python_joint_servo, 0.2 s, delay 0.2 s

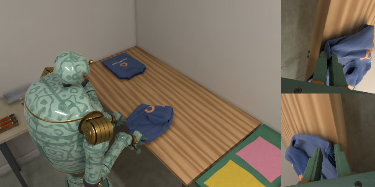R joints -14 2 -26 110 133 57 109, 398 -116 29, 77 0 -64, -64 0 -77, 22. L joints 54 28 -112 110 21 -100 52, 396 100 28, 76 0 -65, 65 1 76, 6. Torso joints 399. Base. Camera -234 -895 1245, 47 61 -64, 78 -62 -2
right.servo_j([-0.240, 0.026, -0.446, 1.926, 2.320, 0.989, 1.895])
right.gripper.move(0.022)
left.servo_j([0.935, 0.487, -1.950, 1.912, 0.359, -1.753, 0.907])
left.gripper.move(0.006)
torso.move(0.399)
base.move(0.000, 0.000, 0.000)

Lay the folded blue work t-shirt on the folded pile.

right.servo_j([-0.287, 0.029, -0.450, 1.957, 2.300, 0.976, 1.907])
left.servo_j([0.935, 0.488, -1.949, 1.913, 0.360, -1.754, 0.906])
left.gripper.move(0.007)
